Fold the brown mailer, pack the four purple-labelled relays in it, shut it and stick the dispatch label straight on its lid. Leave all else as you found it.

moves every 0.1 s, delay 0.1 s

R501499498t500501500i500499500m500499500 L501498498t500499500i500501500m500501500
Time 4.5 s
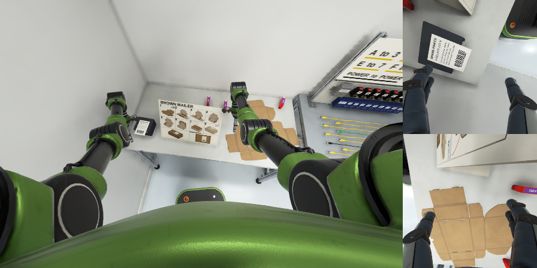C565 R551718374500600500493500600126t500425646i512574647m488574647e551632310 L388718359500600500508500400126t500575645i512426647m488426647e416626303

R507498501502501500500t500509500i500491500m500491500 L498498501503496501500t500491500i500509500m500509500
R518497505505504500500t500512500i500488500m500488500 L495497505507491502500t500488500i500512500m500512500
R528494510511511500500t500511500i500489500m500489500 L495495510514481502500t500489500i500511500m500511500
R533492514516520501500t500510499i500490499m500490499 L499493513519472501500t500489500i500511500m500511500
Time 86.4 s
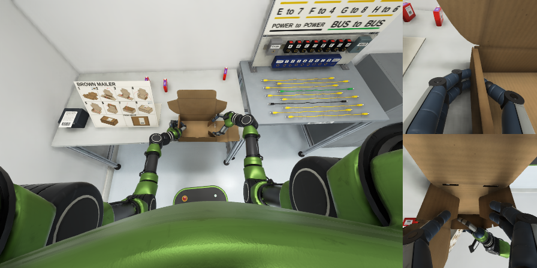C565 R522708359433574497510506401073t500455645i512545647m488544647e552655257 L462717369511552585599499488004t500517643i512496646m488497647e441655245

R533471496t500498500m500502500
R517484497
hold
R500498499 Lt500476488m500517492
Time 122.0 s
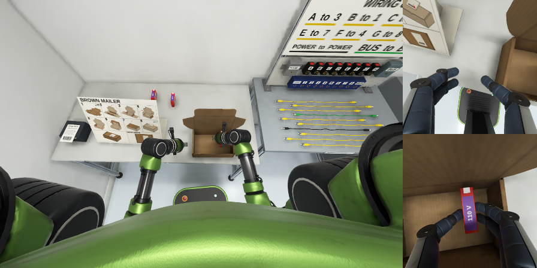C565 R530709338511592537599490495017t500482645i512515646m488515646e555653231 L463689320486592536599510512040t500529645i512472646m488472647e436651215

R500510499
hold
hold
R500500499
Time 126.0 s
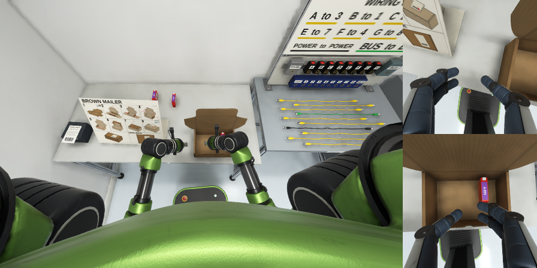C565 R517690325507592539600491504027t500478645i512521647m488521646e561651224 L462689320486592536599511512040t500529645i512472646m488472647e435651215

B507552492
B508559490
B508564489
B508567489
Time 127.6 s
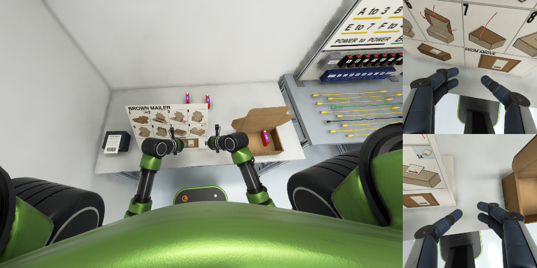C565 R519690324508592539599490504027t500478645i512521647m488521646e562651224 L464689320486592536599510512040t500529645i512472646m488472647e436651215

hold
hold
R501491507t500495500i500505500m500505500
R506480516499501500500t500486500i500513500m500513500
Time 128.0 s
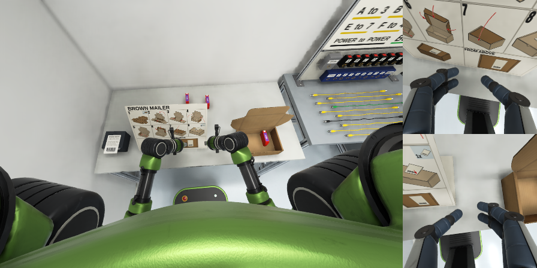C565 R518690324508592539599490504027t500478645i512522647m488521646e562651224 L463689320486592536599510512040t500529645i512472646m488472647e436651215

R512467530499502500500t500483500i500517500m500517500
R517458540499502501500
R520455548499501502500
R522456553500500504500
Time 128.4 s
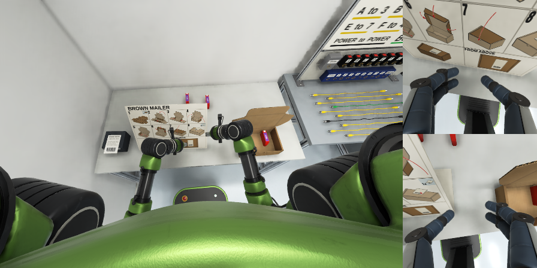C565 R522679335507592538600491502059t500462646i512537647m488537647e556653233 L463689320486592536599510512040t500529645i512472646m488472647e436651215

R521464558501499505500
R520473562502499505500
R515489565504499505500
R508504566505500504500
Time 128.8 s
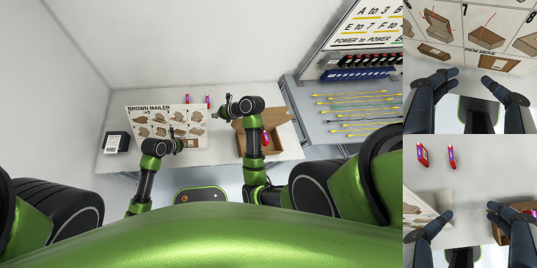C565 R529667354502592538600497503062t500460645i512539647m488539646e551655254 L463689320486592536599510512040t500529645i512472646m488472647e436651215

R498519564507500502500
R489529561507500499500
R480536556507499497500
R474539553507498495500
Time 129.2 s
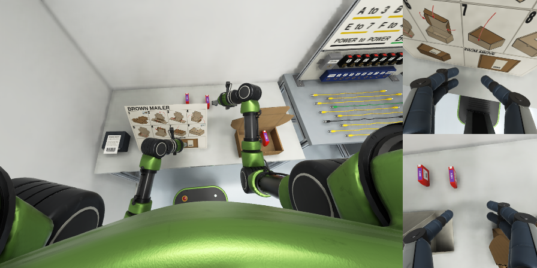C565 R529674377500590544600499503062t500460645i512539647m488539646e551653270 L463689320486592536599510512040t500529645i512472646m488472647e436651215

R469539552506497495500
R466538551505497495500
R465537551503499496500
R466537549502501497500
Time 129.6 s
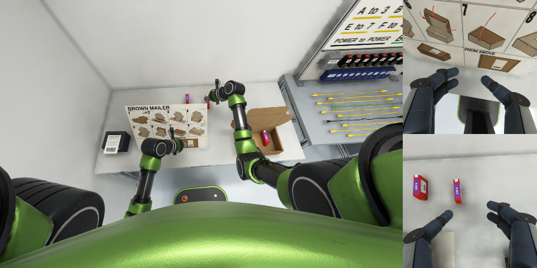C565 R519687395503587549600493506062t500460645i512539647m488539646e547649282 L463689320486592536599510512040t500529645i512472646m488472647e436651214

R472532542502503498500
R479525532502504499500
R488515518
R494507507501502500500
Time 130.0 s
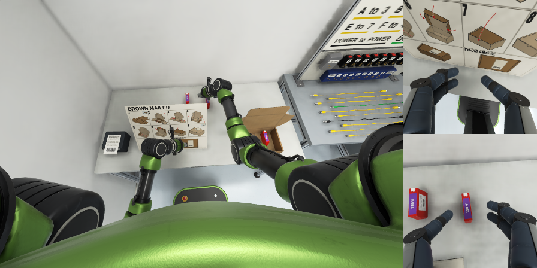C565 R511697409507586550599490503062t500460645i512539647m488539646e542642296 L464689320486592536599510512040t500529645i512472646m488472647e436651214

hold
hold
hold
hold
R501506499500500501500t500505500i500495500m500495500
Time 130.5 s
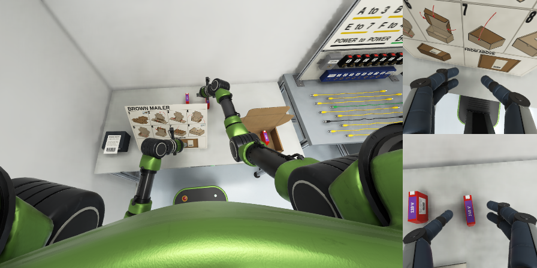C565 R510698411508586550600490501062t500460645i512539647m488539646e541640299 L463689320486592536599510512040t500529645i512472646m488472647e436651214

R502512500
R502520500t500505500i500495500m500495500
R501524501500499501500t500505500i500495500m500495500
R501528500t500505500i500495500m500495500
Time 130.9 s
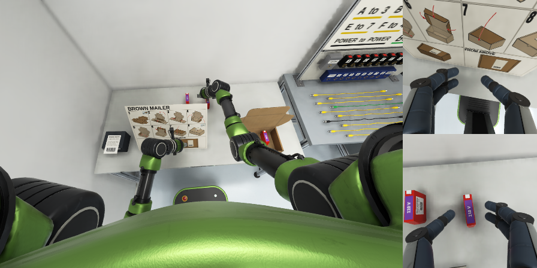C565 R510702411507586550600491501053t500465645i512535647m488535647e541640299 L463689320486592536599510512040t500529645i512472646m488472647e436651214

R500528500t500505500i500495500m500495500
R500524499t500505500i500495500m500495500
R500518499t500505500i500495500m500495500
R500511499t500505500i500494500m500495500
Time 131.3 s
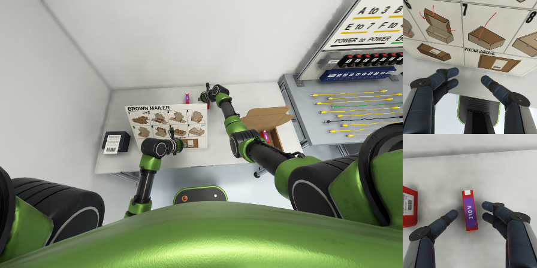C565 R510711411506586550600492502043t500470646i512529647m488529647e541638302 L463689320486592536599510512040t500529645i512472646m488472647e436651214

Rt500505500i500494500m500495500
Rt500505500i500494500m500495500
Rt500505500i500494500m500495500
Rt500505500i500494500m500495500
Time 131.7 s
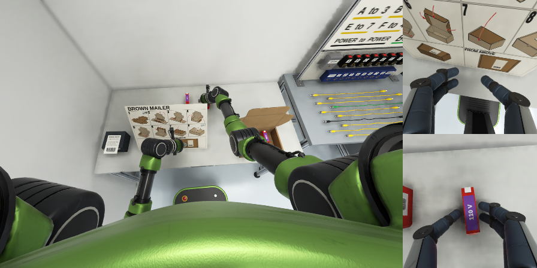C565 R510714411506586550600492502030t500476646i512523647m488524647e541637303 L463689320486592536599510512040t500529645i512472646m488472647e436651214

Rt500505500i500494500m500495500
Rt500505500i500494500m500495500
Rt500502500i500497500m500495500
Ri500498499m500499500
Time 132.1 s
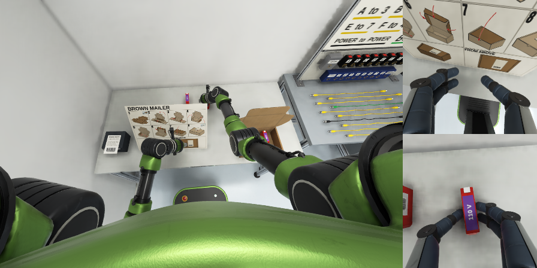C565 R510714411506586550600492502020t500481646i512517647m488518647e541637303 L463689320486592536599510512040t500529645i512472646m488472647e436651214

Rt500507497i500494497m500496498
Rt500514495i500489496m500491497
Rt500517493i500486495m500488496
R500492499m500488496 L495497501500499502500t500509500i500491500m500491500
R501479499 L486492505499498505500t500511500i500489500m500489500
R502462495 L471486509497496509500
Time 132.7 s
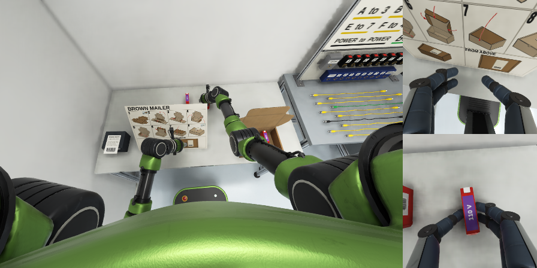C565 R510713411506586550600492502017t500483645i512516647m488517646e541637303 L463689320485592536599511512047t500533645i512468647m488469647e436651214

R504444488499502501500 L455481511495493513500
R510437476497503502500 L441479510494491516500
R517437464496505504500 L434479508494491517500
R525443454495507505500 L430480505494491516500
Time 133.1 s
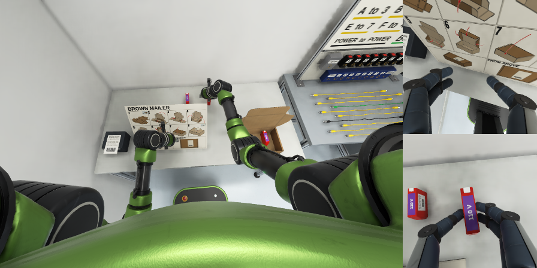C565 R512696406506587549600493500017t500483645i512516647m488517646e542642296 L447683324470591530595526519061t500540645i512461646m488461647e439653220

R531449449496508506500 L429482502494491515500
R535452447497509506500 L428484500496492512500
R537456446499509506500 L427487500498494509500
R536460442500508505500 L426490501502496505500
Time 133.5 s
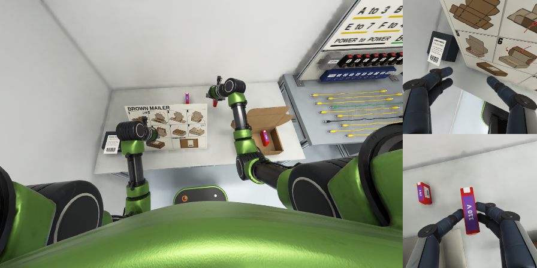C565 R522678390504589545600500492017t500483645i512516647m488517646e547649282 L423677325454586521588541525062t500540645i512461646m488461646e443654229

R531466437500508503500 L426493503506498500500
R521476431500506501500 L426497508510502495500
R509487426499505499500 L427502515514505489500
R500499423496503496500 L432509526516509485500
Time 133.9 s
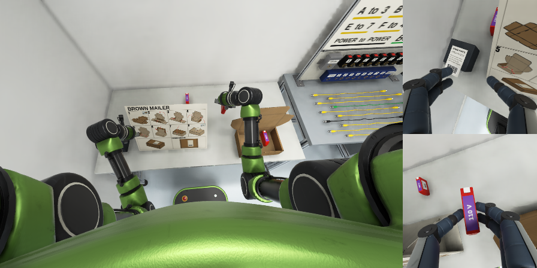C565 R531668369504589545599504483017t500483645i512516647m488517646e551654265 L398675328455585527588537529062t500540645i512461646m488461646e444655236

R494509423493501493500 L440517536516511482500
R500517428488498489500 L453524546513513483500
R513524435483495485500 L468529554508513485500
R533527449481492484500 L484531560502512489500
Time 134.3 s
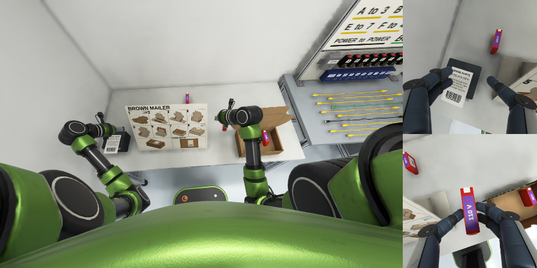C565 R531671344512592537598494483017t500483645i512516647m488517646e553655244 L379682342478586545597514521062t500540645i512461646m488461646e434654250

R553527466484491487500 L499532563497511491500
R567525484491491492500 L513530564494511494500
R574524498500492498500 L524527563492511495500
R576523506509492503500 L530521556492510496500
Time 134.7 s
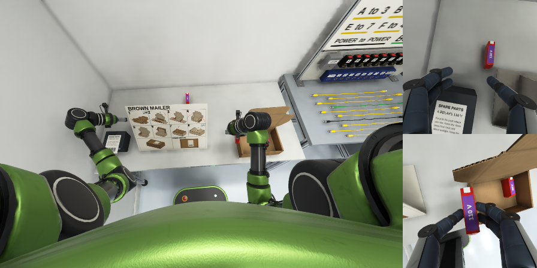C565 R548679332522594524598479495017t500483645i512516647m488517646e552654237 L379693363493589545600504508062t500540645i512461646m488461646e420649267

R576522512516492507500 L531514545493508497500
R570520513519493509500 L525508529495505498500
R558517512519494509500 L515503514
R541512508514496507500
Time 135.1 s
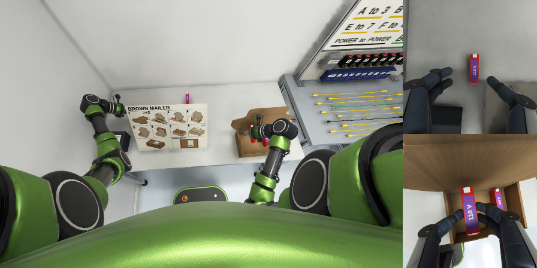C565 R574687337509589544599489501017t500483645i512516647m488517646e546654238 L388698377501593537600500498062t500540645i512461646m488461646e415641283

R523506504509498503500
hold
hold
hold
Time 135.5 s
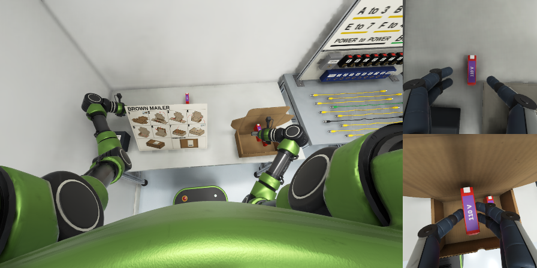C565 R579689338506586551600492503017t500483645i512516647m488517646e545654240 L389698378501593537600500498062t500540645i512461646m488461646e415641283

hold
hold
Rm500487495
R501500499 L501499500
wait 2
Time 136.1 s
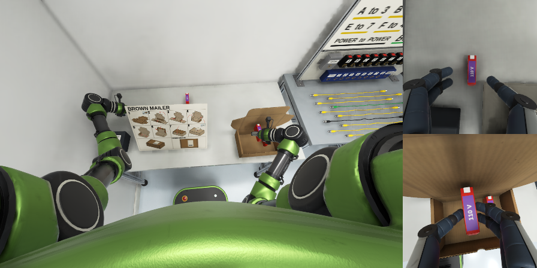C565 R579689338506586551600491503017t500483645i512516647m488517646e545654240 L389698378501593537600500498062t500540645i512461646m488461646e416641283

L501499499
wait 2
R500506499
R500514499499500500500
R500529499
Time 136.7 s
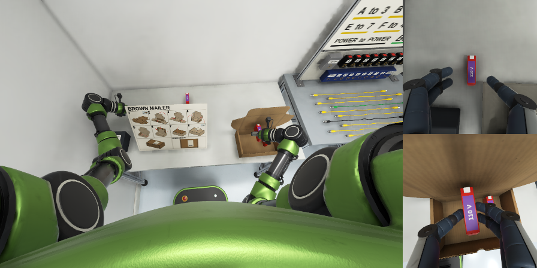C565 R580690338506586551600491502017t500483645i512516647m488517646e545654240 L389698378501593537600500498062t500540645i512461646m488461646e416641283

R501540498
R501548498
R500548498
R500538499
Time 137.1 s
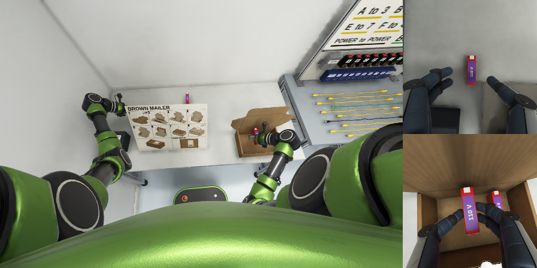C565 R580704338506586550600491503017t500483645i512516647m488517646e545654239 L389698378501593537600500498062t500540645i512461646m488461646e416641283

R500525499
R501513499
R500507499500499500500
hold
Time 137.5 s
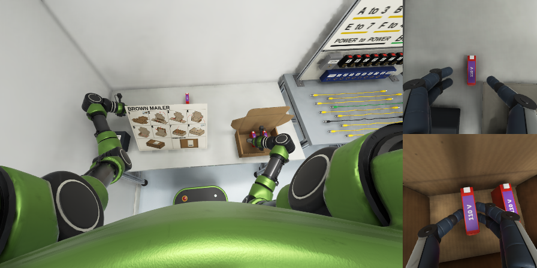C565 R580712338506586550600491503017t500483645i512516647m488517646e545654239 L389698378501593537600500498062t500540645i512461646m488461646e416641283

R500501499
hold
hold
Rt500508498i500493498m500493498 L502504499t500495500i500505500m500505500
R501498499t500499500i500499500m500499500 L503510499500498500500
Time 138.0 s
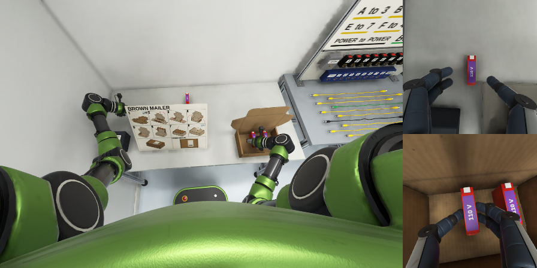C565 R579713338506586550600491503017t500483645i512516647m488517646e545654240 L389699378501593537600500498060t500539645i512462646m488462647e416641283

R501491499t500498500i500501500m500502500 L504518499500496500500t500495500i500505500m500505500
R501481499t500498500i500503500m500503500 L505524499500494500500t500495500i500505500m500505500
R500466499t500498500i500504500m500504500 L505527498500495500500t500495500i500505500m500505500
R500456499 L504528498500496500500t500495500i500505500m500505500
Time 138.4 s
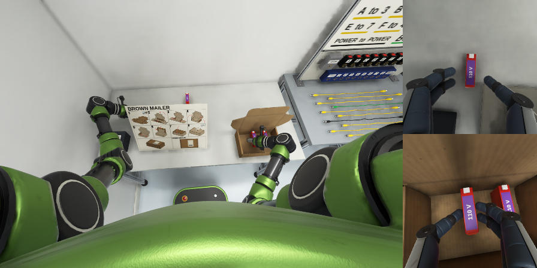C565 R580709338506586550600491503022t500480646i512518647m488519647e545654239 L390705378499593537600500503049t500534645i512467646m488467647e416641283

R500456499i500503500m500501500 L502524498t500495500i500505500m500505500
R500465499t500499500 L501519499t500495500i500505500m500505500
R501478500 L501511499t500495500i500505500m500505500
Rt500499500 Lt500495500i500505500m500505500
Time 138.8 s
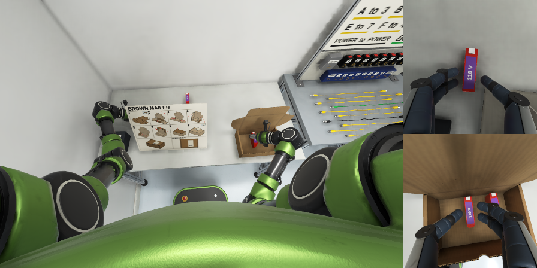C565 R580696338506586550600491503026t500478646i512522647m488521647e545654239 L391713378498593537600500506038t500528645i512473647m488473647e417641283

Lt500495500i500505500m500505500
Rm500501500 Lt500495500i500505500m500505500
Lt500495500i500505500m500505500
Lt500495500i500505500m500505500
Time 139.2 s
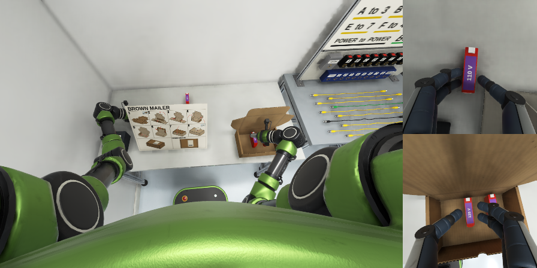C565 R580694338506586550600491503027t500478646i512522647m488521647e545654240 L391714378498593537600500505026t500522645i512478646m488478647e417641283

Lt500495500i500505500m500505500
R500500499 Lt500495500i500505500m500505500
Lt500499500i500501500m500501500
Lt500494497i500505498m500505498
Lt500488494i500509496m500509496
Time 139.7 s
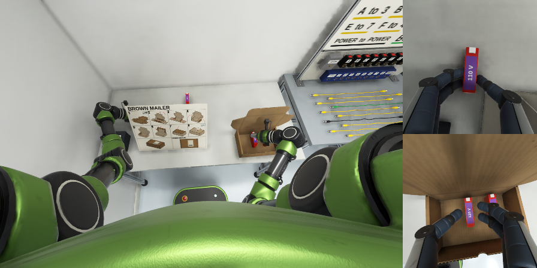C565 R580694338506586550600491503028t500478646i512522647m488522647e545654240 L391714378498593537600500506020t500518646i512482647m488482647e417641283

Lt500484493i500512495m500512495
R495494498499501501500t500492500i500507500m500507500 L500492499
R487486497497501503500t500484500i500516500m500516500 L500481499i500512496m500512496
R473473495494502504500t500484500i500516500m500516500 L497465495501498499500
